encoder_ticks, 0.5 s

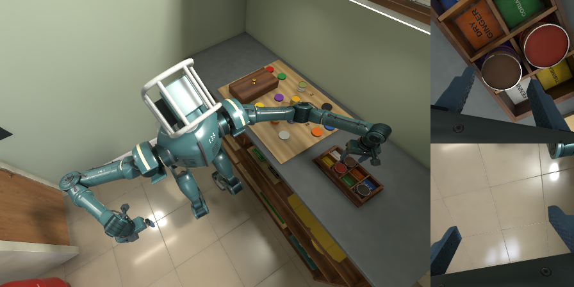R joints 95 111 -90 139 -88 96 -152, 230 -405 33, -1 -1 -100, 0 100 -1, 110. L joints 75 65 -49 56 69 -107 120, 470 593 77, 2 0 -100, -71 -70 -1, 66. Torso joints 268. Base. Camera 535 -90 947, -48 19 -86, 50 86 -10
3131,3309,1028,3628,1051,3135,319,110,2896,2788,1492,2690,2833,826,3418,66,268,0,0,2048

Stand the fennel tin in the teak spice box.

3131,3309,1028,3628,1051,3135,319,110,2762,3028,1537,2881,2993,846,3415,66,268,0,0,2048
